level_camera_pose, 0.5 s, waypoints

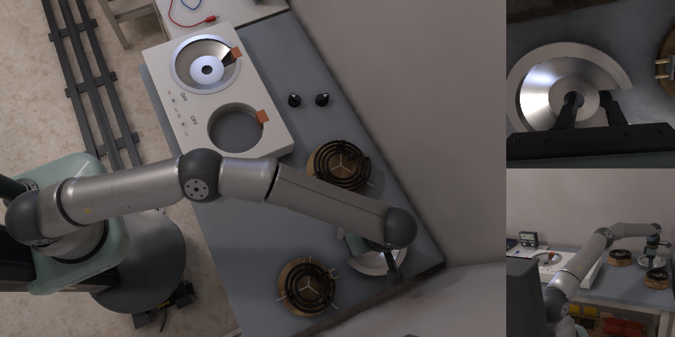R 255 856 112, 0 100 0, -95 0 -32, 39. Base. Camera 868, -1 94 34, 100 1 0
R564714278500600500405500468039 B500500500

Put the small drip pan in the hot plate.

R564714278500600500405500468000
